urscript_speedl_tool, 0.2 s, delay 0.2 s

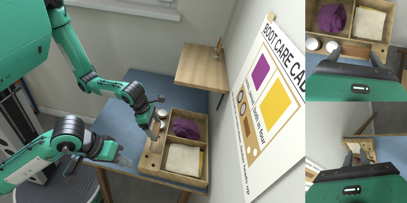R -51 527 293, 62 78 9, -75 56 35, 24. L 56 612 507, 48 87 -10, -23 1 -97, 89. Base. Camera 731, 5 66 75, 100 -7 0

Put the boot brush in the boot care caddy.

speedl(in_tool([0.000, 0.000, 0.000, 0.00, 0.00, 0.00]), a=5) # right
rq_move(200) # right
speedl(in_tool([-0.041, -0.003, 0.079, 0.00, 0.00, 0.00]), a=5) # left
rq_move(72) # left
set_base([0.000, 0.000, 0.00])
